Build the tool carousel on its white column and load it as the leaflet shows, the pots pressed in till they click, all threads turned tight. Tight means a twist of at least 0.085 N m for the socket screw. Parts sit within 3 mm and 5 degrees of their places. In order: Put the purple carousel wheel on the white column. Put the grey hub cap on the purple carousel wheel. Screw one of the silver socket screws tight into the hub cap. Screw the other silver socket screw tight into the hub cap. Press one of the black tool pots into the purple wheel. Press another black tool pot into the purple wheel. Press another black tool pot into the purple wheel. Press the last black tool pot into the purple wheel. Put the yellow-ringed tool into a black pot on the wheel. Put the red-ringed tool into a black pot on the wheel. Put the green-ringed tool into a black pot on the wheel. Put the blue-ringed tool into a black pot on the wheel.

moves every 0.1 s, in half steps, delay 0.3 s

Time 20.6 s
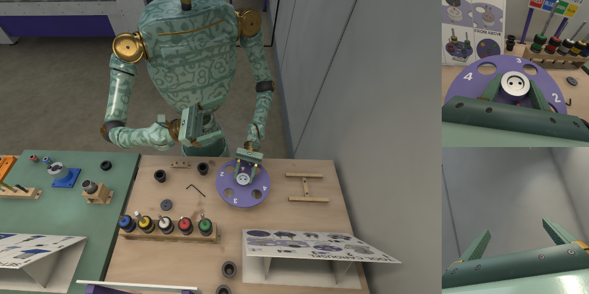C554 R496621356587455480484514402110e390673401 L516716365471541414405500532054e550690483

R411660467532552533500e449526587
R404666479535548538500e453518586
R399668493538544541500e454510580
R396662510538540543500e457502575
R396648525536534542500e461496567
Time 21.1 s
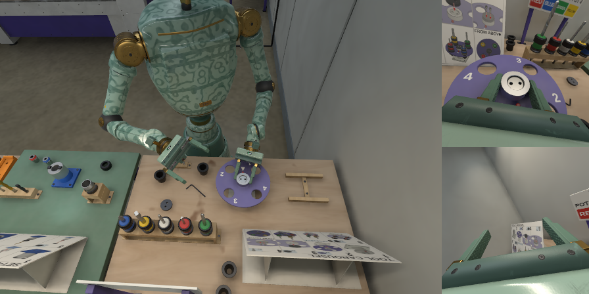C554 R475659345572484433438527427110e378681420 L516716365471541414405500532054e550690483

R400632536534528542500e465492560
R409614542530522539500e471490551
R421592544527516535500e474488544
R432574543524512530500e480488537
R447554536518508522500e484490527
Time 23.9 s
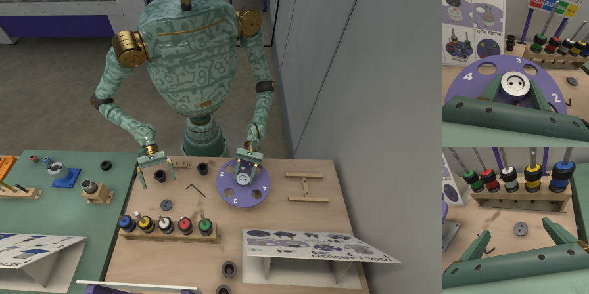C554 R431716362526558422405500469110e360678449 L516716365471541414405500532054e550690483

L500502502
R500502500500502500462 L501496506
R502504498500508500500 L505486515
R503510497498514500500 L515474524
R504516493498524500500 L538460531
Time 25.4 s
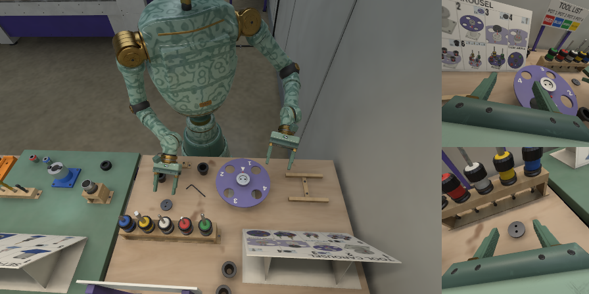C554 R434730358479557421403500526072e401696458 L557698372471541413405501532075e581671491

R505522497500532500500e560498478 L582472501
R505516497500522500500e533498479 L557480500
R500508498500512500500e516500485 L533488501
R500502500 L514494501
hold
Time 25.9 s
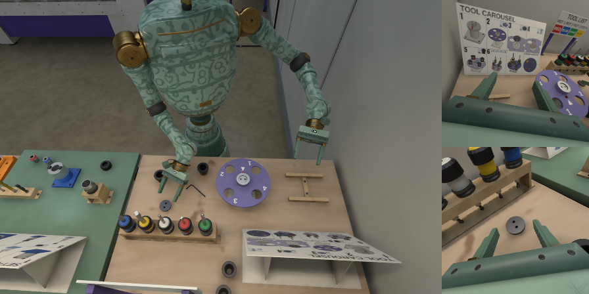C554 R436736357457557431415500553072e418696454 L580691372471541413405500532075e588662492

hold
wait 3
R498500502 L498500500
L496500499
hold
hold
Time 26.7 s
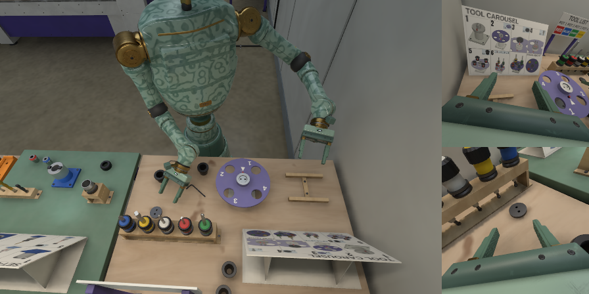C554 R436736357455557431416500555072e419697453 L582690372471541413405500532075e588662491

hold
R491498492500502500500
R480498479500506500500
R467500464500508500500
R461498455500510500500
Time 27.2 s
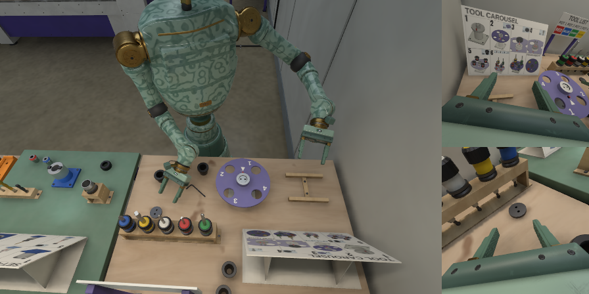C554 R435736356455557432417500555072e419697453 L581690372471541413405500532075e588662491

R467498462500510500500
R478498477500506500500
R488498489
hold
hold
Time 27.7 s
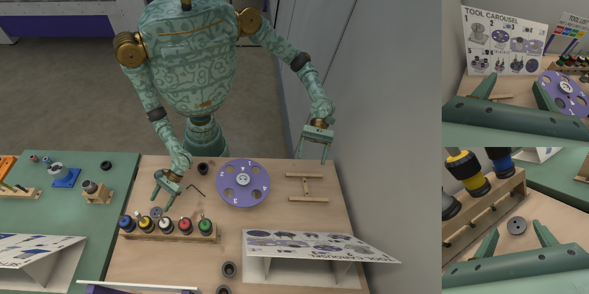C554 R427736347449557436421500562072e419696445 L581690372471541413405500532075e588662491

hold
R498506498
R495514493
R491520486
R488526481500502500500
R487524485
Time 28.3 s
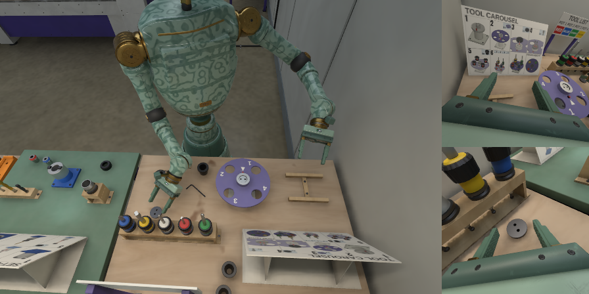C554 R426737346449557436421500562072e418696443 L581690372471541413405500532075e588662491

R492516490500500500487
R495506495
R498502500
hold
R500500500500500500460
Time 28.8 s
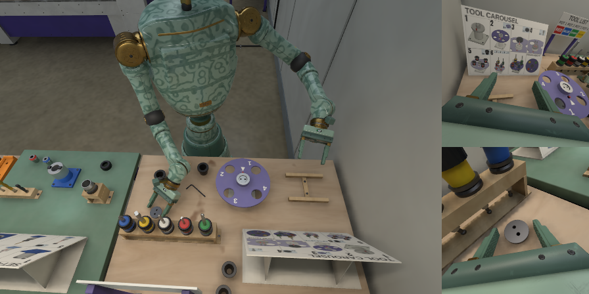C554 R423743342449557436422500563060e417695439 L581690372471541413405500532075e588662491

R498500500500500500460
R498500500500500500490
R498500500500500500490
R498500500500500500490
hold
hold
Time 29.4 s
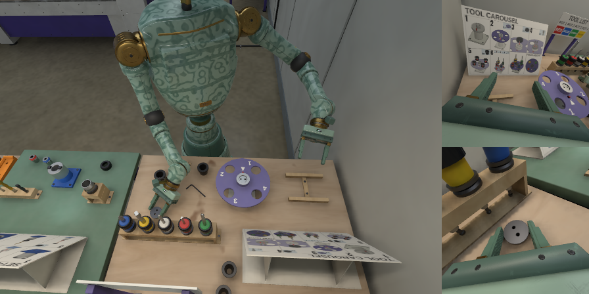C554 R423743342449557436422500562051e417695439 L581690372471541413405500532075e588662491

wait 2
R502486500500498500500
R508470502500494500500
R529464506500484500500
R551462511498474500500
R563466513498466500500
R565468514500464502500
R565470514500464502500
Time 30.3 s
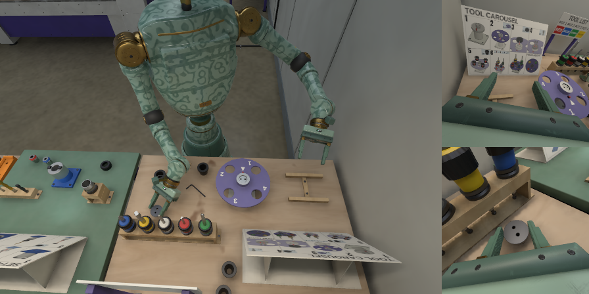C554 R426738342453558433418500557051e416696441 L581690372471541413405500532075e588662491

R565470514500464500500
R566470514500464498500
R566470514500464500500
R566470516500462500500
R564470516500462500500
